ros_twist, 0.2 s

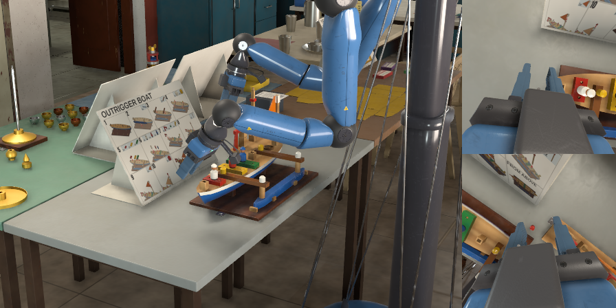R 552 -24 175, 19 21 -96, 73 -69 -1, 50. L 410 420 143, 58 0 -82, 0 -100 0, 31. Base. Camera -673 2011 901, 48 -81 -35, -86 -51 0

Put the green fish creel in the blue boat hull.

right_twist: {linear: {x: 0.087, y: -0.164, z: -0.008}, angular: {x: -0.05, y: 0.05, z: -0.75}}
right_gripper: {position: 0.050}
left_twist: {linear: {x: 0.000, y: 0.000, z: 0.000}, angular: {x: 0.00, y: 0.00, z: 0.00}}
left_gripper: {position: 0.031}
cmd_vel: {linear: {x: 0.000, y: 0.000}, angular: {z: 0.00}}
